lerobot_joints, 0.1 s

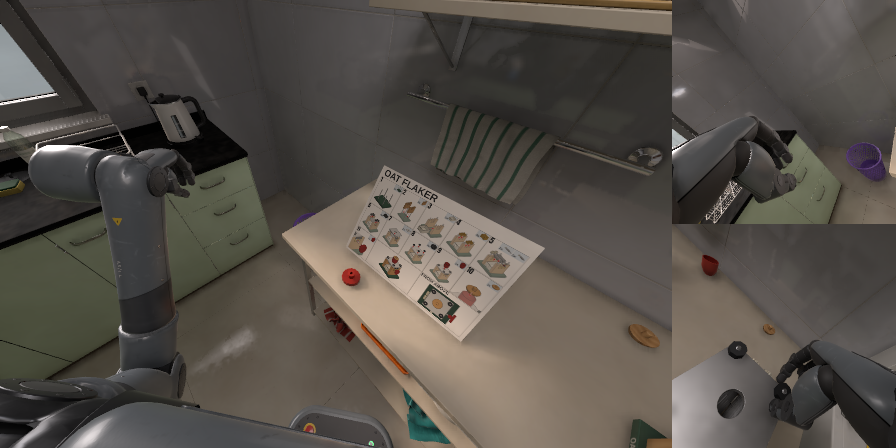R joints -48 27 62 119 66 -70 -11, 151 -669 160, 1 0 -100, 87 -50 1, 11, tips 19 28 123, 26 69 125, 6 44 75, -13 41 67. L joints 9 20 22 136 14 -93 9, 499 424 316, 32 10 -94, -91 -24 -34, 14, tips 16 -31 123, 25 -62 124, 6 -62 124, -13 -40 66. Torso joints 694. Base. Camera 129 15 649, 68 11 -73, 16 -99 0
{"right_j1.pos": -48.3, "right_j2.pos": 26.6, "right_j3.pos": 61.6, "right_j4.pos": 118.7, "right_j5.pos": 65.6, "right_j6.pos": -69.7, "right_j7.pos": -11.2, "right_grip.pos": 12, "right_thumb_x.pos": 18.9, "right_thumb_y.pos": 28.5, "right_thumb_z.pos": 123.0, "right_index_x.pos": 25.5, "right_index_y.pos": 68.9, "right_index_z.pos": 125.0, "right_middle_x.pos": 5.6, "right_middle_y.pos": 43.5, "right_middle_z.pos": 74.6, "right_ring_x.pos": -13.1, "right_ring_y.pos": 40.7, "right_ring_z.pos": 66.8, "left_j1.pos": 9.5, "left_j2.pos": 20.2, "left_j3.pos": 22.0, "left_j4.pos": 135.7, "left_j5.pos": 14.4, "left_j6.pos": -93.2, "left_j7.pos": 8.7, "left_grip.pos": 15, "left_thumb_x.pos": 16.2, "left_thumb_y.pos": -31.4, "left_thumb_z.pos": 123.4, "left_index_x.pos": 24.9, "left_index_y.pos": -62.1, "left_index_z.pos": 124.3, "left_middle_x.pos": 5.6, "left_middle_y.pos": -62.0, "left_middle_z.pos": 123.9, "left_ring_x.pos": -13.1, "left_ring_y.pos": -40.0, "left_ring_z.pos": 66.2, "t1.pos": 693.9, "forward.pos": 0.0, "left.pos": 0.0, "turn_left.pos": 0.0}

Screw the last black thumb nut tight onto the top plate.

{"right_j1.pos": -48.2, "right_j2.pos": 27.8, "right_j3.pos": 62.8, "right_j4.pos": 115.9, "right_j5.pos": 67.0, "right_j6.pos": -69.8, "right_j7.pos": -13.2, "right_grip.pos": 14, "right_thumb_x.pos": 17.2, "right_thumb_y.pos": 25.7, "right_thumb_z.pos": 123.2, "right_index_x.pos": 26.0, "right_index_y.pos": 67.2, "right_index_z.pos": 124.8, "right_middle_x.pos": 5.6, "right_middle_y.pos": 43.5, "right_middle_z.pos": 74.2, "right_ring_x.pos": -13.2, "right_ring_y.pos": 40.7, "right_ring_z.pos": 66.4, "left_j1.pos": 9.5, "left_j2.pos": 20.2, "left_j3.pos": 21.8, "left_j4.pos": 136.0, "left_j5.pos": 14.3, "left_j6.pos": -93.4, "left_j7.pos": 8.9, "left_grip.pos": 15, "left_thumb_x.pos": 16.3, "left_thumb_y.pos": -30.6, "left_thumb_z.pos": 123.5, "left_index_x.pos": 25.2, "left_index_y.pos": -62.1, "left_index_z.pos": 124.3, "left_middle_x.pos": 5.6, "left_middle_y.pos": -61.5, "left_middle_z.pos": 123.9, "left_ring_x.pos": -13.2, "left_ring_y.pos": -39.9, "left_ring_z.pos": 66.0, "t1.pos": 693.9, "forward.pos": 0.0, "left.pos": 0.0, "turn_left.pos": 0.0}
